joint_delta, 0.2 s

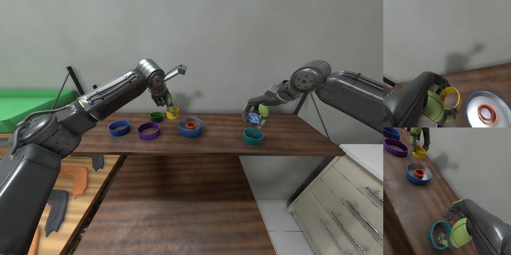R joints 108 56 -87 95 92 -71 17, 538 -241 1168, -1 0 -100, 91 42 -1, 38, tips 15 20 124, 24 73 125, 6 73 125, -10 41 66, -21 39 60. L joints 96 24 -73 75 61 -84 73, 642 92 1172, 8 -27 -96, -94 -33 1, 50, tips 15 -13 124, 24 -78 126, 7 -78 125, -10 -43 56, -22 -42 51. Torso joints 459. Base. Head 0 35. Camera 112 -1 1445, 82 0 -58, 0 -100 0

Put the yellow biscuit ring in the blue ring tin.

Rt500500500m500499500r500500500l501500499 L492474508512507509481485t501491499i499505499m500504499r500501500l501501501 B500500500 E500501
